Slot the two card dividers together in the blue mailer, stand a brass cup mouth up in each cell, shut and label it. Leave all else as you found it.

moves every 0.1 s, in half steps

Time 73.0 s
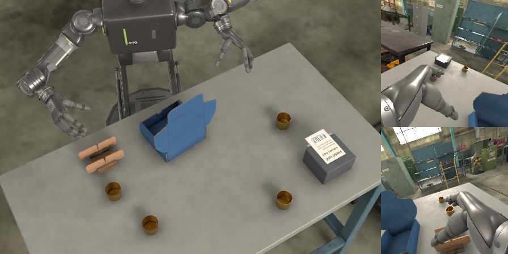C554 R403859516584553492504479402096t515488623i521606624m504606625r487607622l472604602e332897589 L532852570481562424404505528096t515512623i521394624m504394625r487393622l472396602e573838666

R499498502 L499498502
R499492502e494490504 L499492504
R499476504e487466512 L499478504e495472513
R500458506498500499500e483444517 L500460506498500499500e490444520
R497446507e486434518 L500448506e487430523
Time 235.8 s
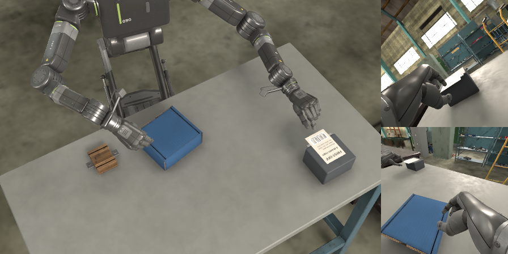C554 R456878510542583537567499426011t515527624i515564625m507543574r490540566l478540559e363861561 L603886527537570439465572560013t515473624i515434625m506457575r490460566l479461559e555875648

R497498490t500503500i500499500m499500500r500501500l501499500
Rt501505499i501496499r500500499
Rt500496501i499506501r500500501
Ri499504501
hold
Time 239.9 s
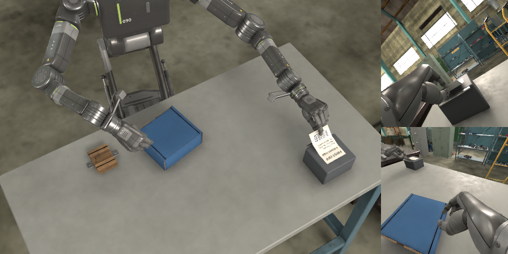C554 R455878509541583538567500426008t515530624i515563625m506544574r490540566l479539559e364860560 L609879516537569439465572560000t516458623i517446624m507455563r490459557l478459551e553865634

L506454490t501494498r499499499
L504452489i501507498r499499499
L502450494r500499499
L498442499
L495438509t501493498i501507497r500499500e515464510
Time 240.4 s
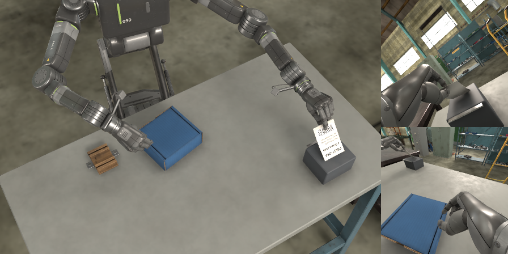C554 R455878509541583538567500426008t515530624i515563625m506544574r490540566l479539559e364860560 L610866514537570439465572560000t516458623i517447624m507455563r490457556l478459551e554856631

L491440513
L493462512
L493484506
hold
hold
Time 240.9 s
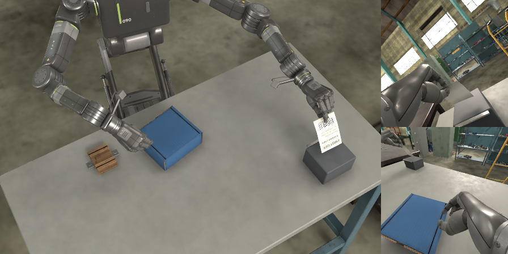C554 R455878509541583538567500426008t515530624i515563625m506544574r490540566l479539559e364860560 L609860516537570439465572560000t516457623i517446624m507455563r490457556l478459551e557852634

L473490503499508502500
L446480507501516503500
L423474511504524501500
L408474512504530500500
L397480512506532500500
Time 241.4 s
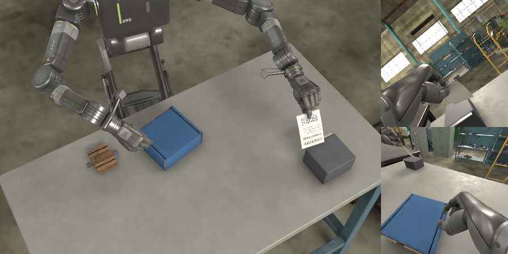C554 R455878509541583538567500426008t515530624i515563625m506544574r490540566l479539559e364860560 L592855517525571435476570567000t516457623i517446624m507455563r490457556l478459551e561849641

L394484513506534500500
L396486513506534500500e514470525
L396488513504534500500e511470521
L396490513504532500500
L394490513504532500500t502494498
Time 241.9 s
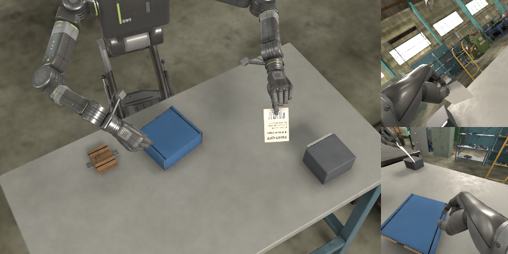C554 R455878509541583538567500426008t515530624i515563625m506544574r490540566l479539559e364860560 L564853520506574434497567574000t516457623i517446624m507455563r490457556l478459551e564843647

L394492513504532500500
L396494513504532500500
L396496513504532500500
L396498513504532501500
L397500512502530501500e495498485
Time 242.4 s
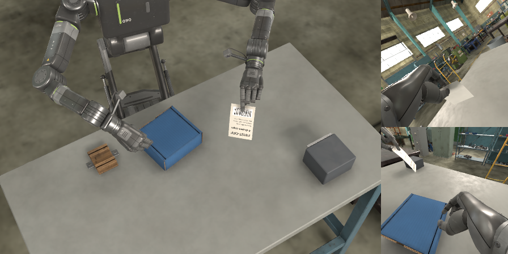C554 R455878509541583538567500426008t515530624i515563625m506544574r490540566l479539559e364860560 L539852523489577437517564575000t516458623i517446624m507455563r490457556l478459551e564841647

L397502512502530501500e493500480
L394504513502532501500
L396508513502532501500
L397510512502530501500
L399512510501530503500
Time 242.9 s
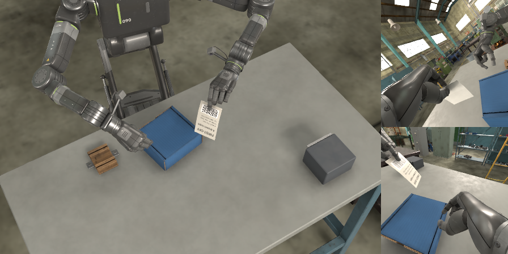C554 R455878509541583538567500426008t515530624i515563625m506544574r490540566l479539559e364860560 L509855526471578444538563568000t516458623i517446624m507455563r490457556l478459551e562844641

L398514510499530504500
L399518510499530504500e475532460
L398520510499530504500e471534459
L402520509498530506500e468536460
L417518509496524505500e469538464
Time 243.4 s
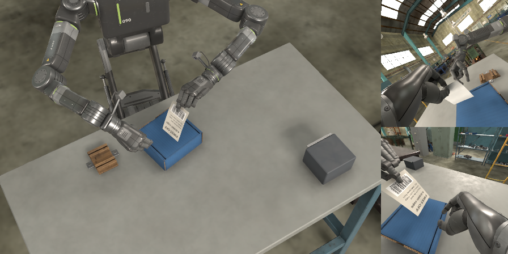C554 R455878509541583538567500426008t515530624i515563625m506544574r490540566l479539559e364860560 L483860528454575453553566554000t516458623i517446624m507455563r490457556l478459551e555852631

L434510509496518505500
L464504505
L488500504499504502500
L499498502
L501498503500500500500
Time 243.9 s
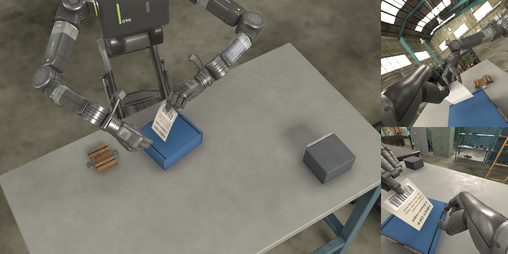C554 R455878509541583538567500426008t515530624i515563625m506544574r490540566l479539559e364860560 L476862529450574455555567550000t516458623i517446624m507455563r490457556l478459551e551857627

hold
Lt503494498
hold
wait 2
L501498503
hold
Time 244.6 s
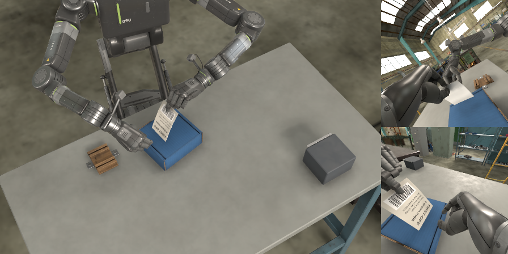C554 R455878509541583538567500426008t515530624i515563625m506544574r490540566l479539559e364860560 L476861529450574455555567550000t516458623i517446624m507455563r490457556l478459551e551857627

hold
hold
R511506515t500501500i500499500 L502522505504494501500
R526516527t500505499i501495499m500500499r500500499l500501499 L506546507505488504500
R534524535501502498500t500501500i500499500m501500500r499500500l500501500e501512503 L508558507505490504500
R531520531t500504499i500496499m500500499r500500499 L510552508503494503500
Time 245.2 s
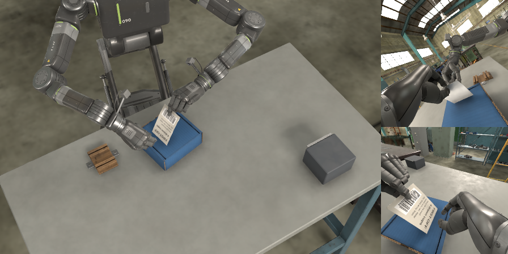C554 R459881513541583538567500426004t515533624i516560625m506544574r490540566l479539559e364862561 L477869529451574455550567555000t516458623i517446624m507455563r490457556l478459551e553859630

R518512520t500499501i500502501m500500501r500500501l500500501 L509550510501496503500
Rt500501500i500498500r501500500 L507546509
Rt500499501i500502501r500500501 L507544509
R499500504 L505538508e498522512
R505508508 L503534508e497518507
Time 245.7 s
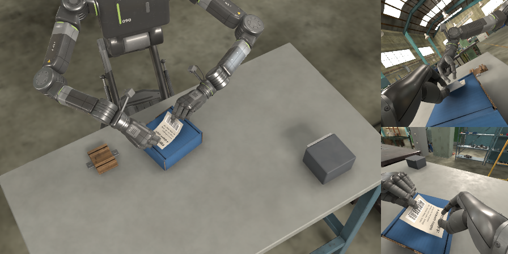C554 R462883515542582538567500426004t515533624i516561626m506544574r490540566l479539560e364863561 L479882531451574454548567556000t516458623i517446624m507455563r490457556l478459551e552867634

R512516513 L502530505e493520506
R514522514 L501520503e495516502
R511520511 Le498504499
R505520508
R502514505
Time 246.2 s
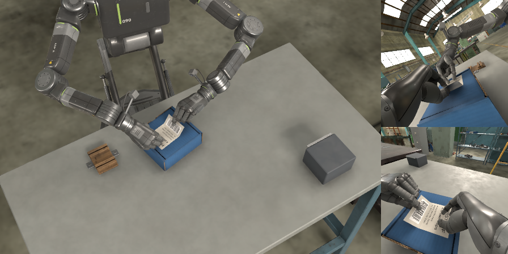C554 R465888518542583538567500426005t515533625i516561626m506544574r490540567l479539560e365866562 L480886532451574454549567556000t517458623i517447624m507455563r490457556l478459551e551870635

R499510502
Ri499501500
Rt499500500
hold
R499510504 Lt502495498i501505498
Ri499502500 L499494502t500498499i500502499
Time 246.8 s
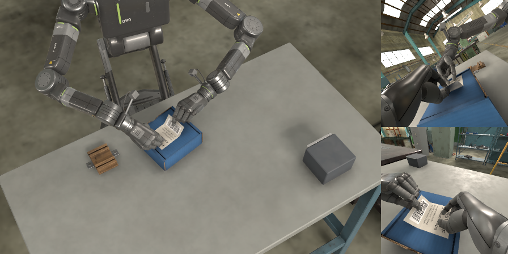C554 R465889518543582537567499426005t516532625i516560625m506544574r490540567l479539560e365866562 L480886532451574454549567556000t516458623i517446624m507455563r490457556l478459551e551870635

L499490502t500501500i500499500
L499490502t500501500
Rt498499499 L501490503t501501500i500498500
Ri498502500 L503492503t501501499i500497500
L504494506t501501499
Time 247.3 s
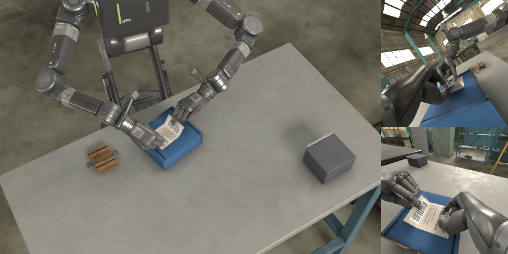C554 R465889518543582538567499426005t515532624i516560625m506544575r490540567l479539560e365866562 L480885531451574454549567556000t516463624i517445624m507455563r490457556l478459551e552869635

Rt499500500i499502500 L512494513
Rt500505499i500497499m500500499r500500499l500500499 L520494521
Rt500509498i501493498m500500497r500500497l500500497 L527494525
Rt499510497i501492498m500500498r500500498l501500498 L530494529t500497499
Rt499504499i500498499 L533494530t500496499
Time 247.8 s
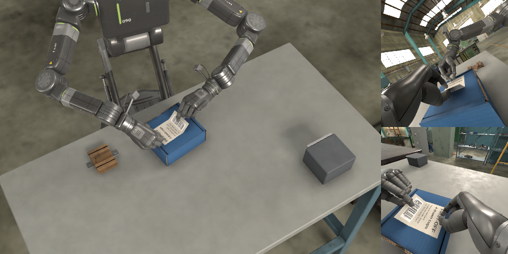C554 R465889518542582538567500426000t518540622i517553622m506544572r490540564l479539558e365866562 L485885537451574454549567556000t517464624i517443624m507455563r490457556l478459551e554870640

R497502501t498495502i499506502m500500501r500500501l500500501 L536492533t500500499i499497500m500500501r500501501l500500501
R497488501t497490503i498511503m500500502r500500502l500500502 L534476541t499504500i498495501m500501505r500502503l500500503
R500478504t497490502i498510503 L533456549t499505500m500501504r500503504l500501503
R511476515t497491501i499507501 L530444555t499511500i499491501m500501507r500501506l501502505
R526480527t499496500i500503500 L528442556t499518500i500487501m500500504l500501503
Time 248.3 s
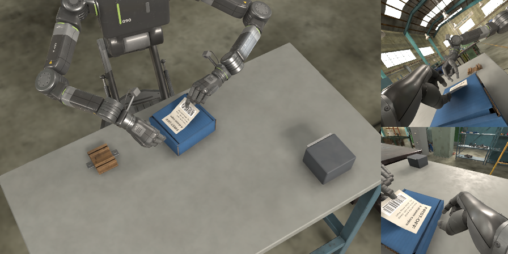C554 R466887519542582538567500425009t515530624i515563625m506544574r490540566l479539560e366865562 L493878547451574454548567556009t515470624i515436625m507456568r490460561l478460555e561866652

R535494533t500499500i500501500 L524438554t499523499i500485500m499499504r500501503l500500503
R532506529t500501500 L521440551t500519499i500489500m499500502r500500502l500500502
R518518520 L513462533t500513499m500500503r500500502e513470527
R507522509t500498500i500502500 Lt500506499r500500502e505484508
R501514503t500498500 Lt499500500m500500502l501500501
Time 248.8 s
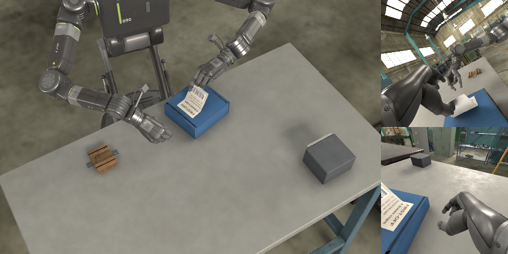C554 R472889525542583538567500426011t515529624i515565625m506544574r490540566l479539560e368867562 L498867557451574454548567556043t515496623i515421625m506456573r490460565l478460558e565858661

Lt500497501r500500501
R497486501 Lt500495501
R500474504 Lt500494501l500501501
R513474516 Lt500494501
R528484528 Lt499495501
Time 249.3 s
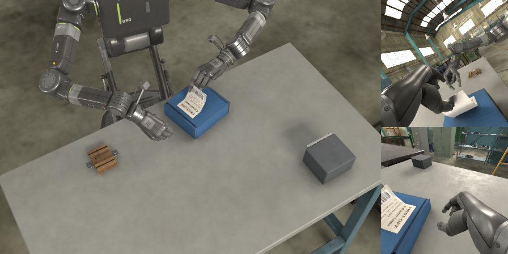C554 R475886527542583538567500426013t515527624i515566625m506544574r490540566l479539560e369866561 L498867556451574454549567556035t515488624i515421625m506456574r490460566l479461560e565858661

R534496535 Lt500496500
R533506532 Lt500497500
R520518521
R507522509t500497500i499503500
R499514504 Lt499499500
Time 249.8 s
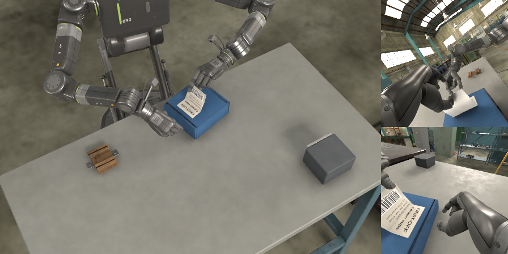C554 R480889532542583538567500426015t515526624i515568625m506544574r490540566l479539560e373868561 L498867556451574454548567556032t515485624i515421625m506456574r490460566l479461560e565858661

hold
Ri500501500 Lt499500500
Rt500498500i500503500
R497488501t500497500
R496476499
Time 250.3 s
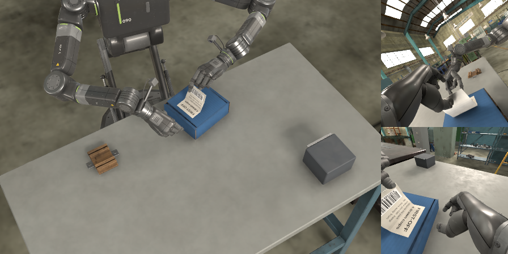C554 R480888532542582538567500426020t515522624i515571625m506544574r490540566l479539560e373868562 L498867556451574454548567556031t515485624i515421625m506456574r490460566l479461560e565858661

R485458490t500493500i500507500 Lt500501500
R469446480t500492500i500508500e485468490
R448444469e471466493 Lt499501500
R427448461 Lt499501500
R417452459 Lt499501500
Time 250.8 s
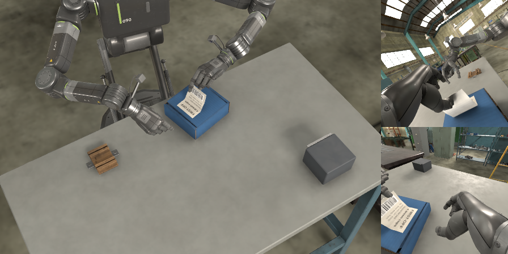C554 R468876525542583538567500425032t514514624i515579625m506544574r490540566l479539560e367861560 L498867556451574454548567556032t515486624i515421625m506456574r490460566l479461560e565858661

R415456459
R415456459
R421460461
R449474476
R481488493
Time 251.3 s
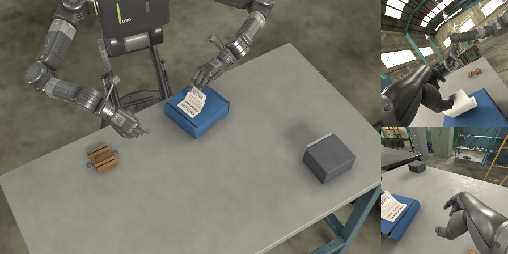C554 R451867516542582538567500426032t514514624i515579625m506544574r490540566l479539560e358857561 L498867556451574454549567556033t514486624i515421625m506456574r490460566l479461560e565858661

hold
hold
hold
hold
R530502529500498500500t500506500i500495500 L499504502t500498500i500502500
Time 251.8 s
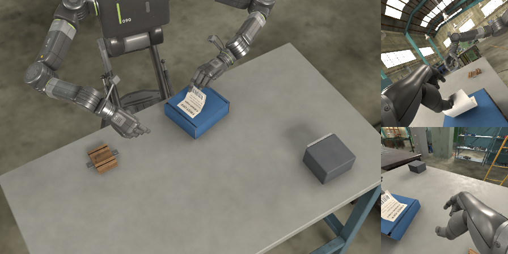C554 R452867516542583538567500425032t514514624i515579625m506544574r490540566l479539560e358857561 L498867556451574454549567556033t515486624i515421625m506456574r490460566l479461560e565858661

R565506555500496500500e522502493 L501510503t500494499i500506499m500500499r500500499l500500499
R581508568i500495500 L502518505t501492499i501507499m500500497r500500497l501500497
R581504568497498501500t500504500i500495500 L505520508t501493499i501507499
R578506569498496499500t500504500i500495500 L508522512t500494500i500505500m500500497r500500497l501500497
R578506569500496500500t500506500i500493500 L509524514t500496500i500504500m500500497r500500497l500500498
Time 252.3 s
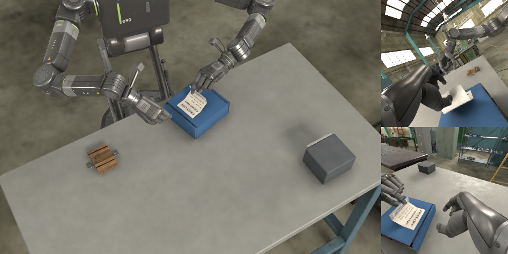C554 R472869533540583539569500428020t515522624i515571626m506544574r490540566l479539560e366858559 L499873558451574454548567556018t516476624i516430625m506456570r490460562l479461556e565861663

R575512567t500510500 L511526515t500496500i500504500m500500497l500499498
R569518561500498500500t500504500i500494500 L511524515t500495499i500505499m500500497r500499498l500499498
R555528551t500504500i500494500 L513524516m500500497r500499498
R544534543i500497499 L511522515t499497500i500503500l500499499
R535540537t501507498i501494498m500500498r500500498l500500499 L510522513t499498500i500502500r499499499
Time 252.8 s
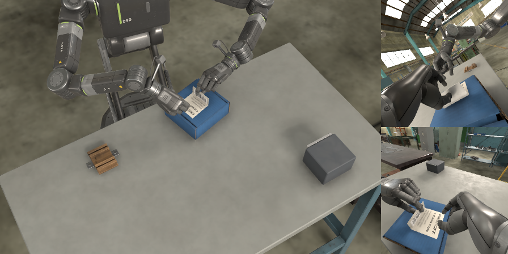C554 R488876547540583539570500429008t515530624i515562625m506544574r490540566l479539560e377862559 L503879562451574454548567556010t517470623i516436624m506456566r490459559l479460554e565864668

R532542534t500501500i500499500m500499500r499500500l500499500 L508520512t499498500i500502500
R519528522t500503499i500497500m500499500r500500499 L507518509t499499500i500503500
R507510509t501505499i501494499m500500498r500500498l500500498 L503514508t499500501m500500501
R502514505t500500501i500501501m500501500r500500501l500501500 L500508504t499500501i500503500
R506524511t500501500i499500500r500500501 Lt499499500i500504499
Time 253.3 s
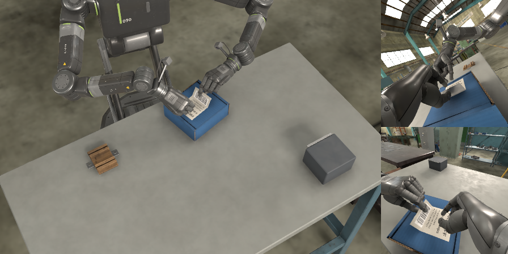C554 R493884551540583539570500429002t515534624i516559625m506544573r490540565l478539559e381866560 L505883564451574454548567556003t516466623i516439624m506456566r490459559l478459554e564866671

R508530514t499497501i499504501m500500502l500500501e505510504 L497500501t499497499i500505499m500499500
R506526511 L497500501t500496499i501505499m500499499r500499499l500500499
R502524505 Lt500495499i501505499m500499498r500499498
R500520504t500499500 Lt500495499i501504499m500500498r500499498l500499498
Rl501500500 Lt500495499i500503499m500500498r500499498
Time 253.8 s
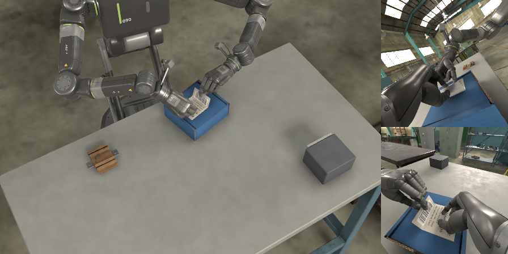C554 R494889553541583539570499429004t516532624i516560625m506544574r490540566l478539559e381869561 L505884564451574454549567556000t516462622i517446623m506456564r490458557l478459552e564866671

R497512503 Lt500495499i500503499
Ri499502500 Lt500496499i500502500
hold
Lt500499500i500501500
Ri499502501 Lt500500501i500499501
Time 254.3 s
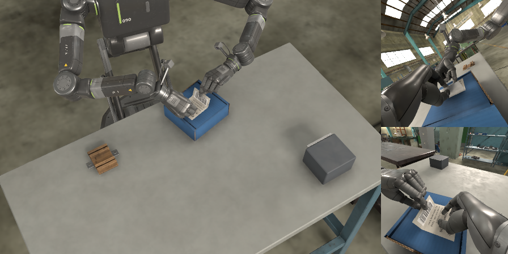C554 R494889553541583539570499429004t516533624i516560625m506544574r490540566l479539559e381869561 L505884564451574454549567556000t516461622i517446623m506455563r490457556l478458551e564866671

Rt499500500 Lt499502501i499498501m500500502r500500501l501501501
R497512501t500505499i501497499m500500499r500500499l500500499 L496498499i499497501m500500503r500501502l501501502
Rt500509498i501493498m500500497r500500497l500500497 Lt499507502i499494502m500501510r500502508l501502507
Rt500507498i501495498 Lt499508502
Rt499505499m500500497r500500497l501500497 Lt499509502r500501505
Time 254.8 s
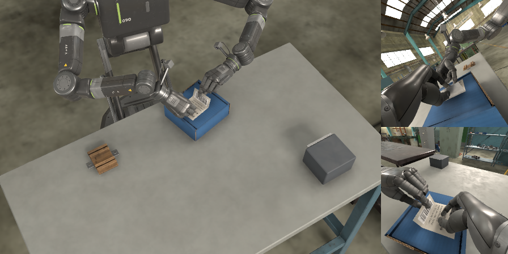C554 R494889553540583539570500429000t517537623i517555623m506544572r490540563l479539557e381869561 L505883564451574454548567556001t514464624i516440626m506457573r490459564l479461558e564866671

Rt498501500i499502501m500500497r500500497 Lt501509502m500500502r500500502l500500502
Rt497495501i498507502m500500502r500500502l500499502 Lr500500502
Rt497494501m500499503r500501504 L496502499503500497500t501507501
Rt497493502i499508503 L496498499509500493500
Rt497493502i499508503m500500502r500500502l500500502 L496496499514500486500t501506501
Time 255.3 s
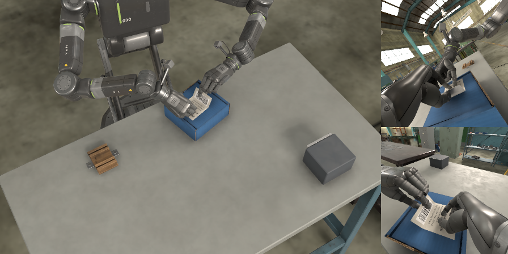C554 R494889553540583539570500429000t517535624i516556624m507543573r490541565l479538558e381869561 L505883564453577457551563559008t514471625i516439626m506457574r490459566l478461559e565864670

Rt497493502i499509503 L496498500521500480500
Rt496492502i498510502l500501501 L496502500525500475500t502501501
Ri498510502 L496504499526500471500t500496500e506456462
Rt496491502i498510502 L495506496526500471500t500495499
Ri498510502 L497506497528500472500
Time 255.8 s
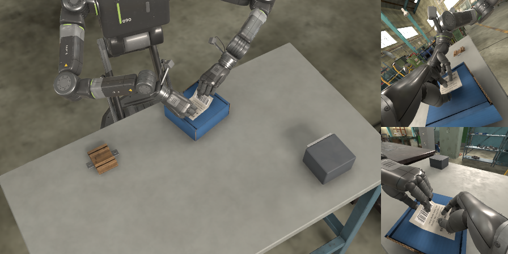C554 R495889553541583539570499429001t516535624i516559625m507543574r490540566l478539560e381869561 L505885564471592474562539569007t515470625i516439626m506457574r490459566l478461559e567853662

Rt496490501i498510502 L497504497527500474500
Ri498510502 L495502496525500475500
Rt496489501i498511502 L496502499519500477500
L499500502513500484500
Rt496493501 L502500505508500490500
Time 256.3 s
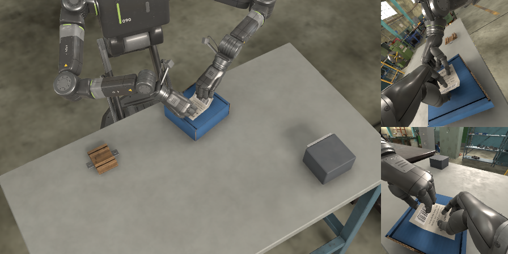C554 R495889553541583539570499429007t515530624i516561625m507543574r490540566l478539560e381869561 L506886564492599494567510574005t516468624i516439626m506457574r490459566l478461559e565849651

Rt496495501 L506498507
Ri498510501 L507498509
Rt496496501 L509498510500500500500
Rt496496501 L507500509
Rt496497501
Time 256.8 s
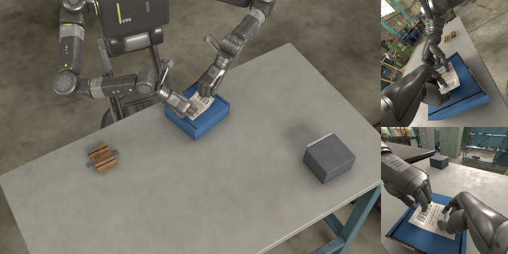C554 R495889553541583539570499429009t515530625i515564625m507543574r490540566l478539560e381869561 L508886567492600495567509574005t516468624i516439626m506457574r490459566l478461559e565849653

hold
Rt496498500i498506501 L498498499
Ri498505502
Ri498504502 L502498501
Rt496499499i498504501 L505498504
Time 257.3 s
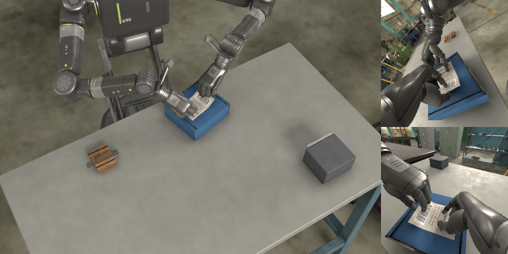C554 R495888553541583539570499429009t514529625i515564626m507543574r490540566l478539560e381869561 L508886567492600495567509574005t516468624i516439626m506457574r490459566l478461559e566849653

Rt497500499i499504500 L509498510t499502500i499497500
Rt498501499i499503500 L512496513499500502500
Rt498502500 L514490514497500503500t500503500i500496500
Rt498503500 L515482517493500506500t500502500
Ri499502501 L512484513
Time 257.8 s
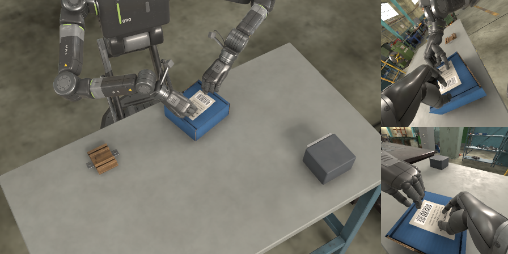C554 R494888553541583539570499429009t514529625i515564626m507543574r490540566l478539560e381869561 L512884571490599491566513574011t515471624i516435626m506457574r490459566l478461559e567848659

Rt498503499i499501500 L506490507
Rt499504499i499500500
hold
Rt499505499i499499500
hold
